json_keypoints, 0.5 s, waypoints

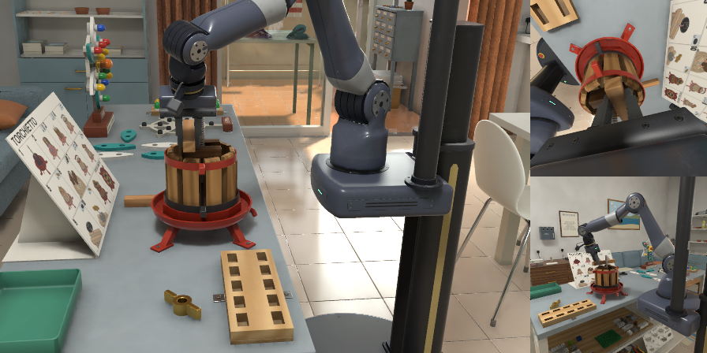R 495 207 235, 0 -34 -94, 100 1 0, 24. Base. Camera 493 1378 587, -13 -93 -35, -99 13 2
{"arm": {"points": [495.2, 247.8, 348.0, 473.1, 206.5, 235.3, 517.2, 206.7, 235.2]}, "base": [0.0, 0.0, 0.000]}

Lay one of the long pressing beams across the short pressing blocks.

{"arm": {"points": [494.6, 248.8, 339.1, 484.5, 206.9, 226.7, 504.5, 207.0, 226.6]}, "base": [0.0, -0.1, 0.000]}
